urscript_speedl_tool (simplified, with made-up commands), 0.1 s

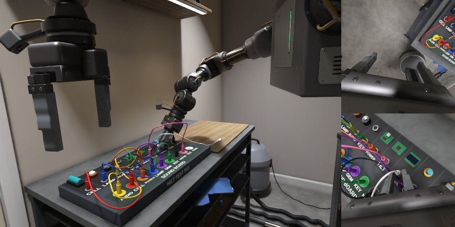R -57 295 874, -53 82 -21, -37 1 93, 22. L -137 79 321, 0 100 0, 25 0 97, 110. Base. Camera 364, -1 19 98, 100 5 0

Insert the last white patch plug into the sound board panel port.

right: speedl(in_tool([-0.004, 0.000, -0.074, 0.00, 0.00, 0.00]), a=5)
right: rq_move(203)
left: speedl(in_tool([0.000, 0.000, 0.000, 0.00, 0.00, 0.00]), a=5)
left: rq_move(0)
set_base([0.000, 0.000, 0.00])
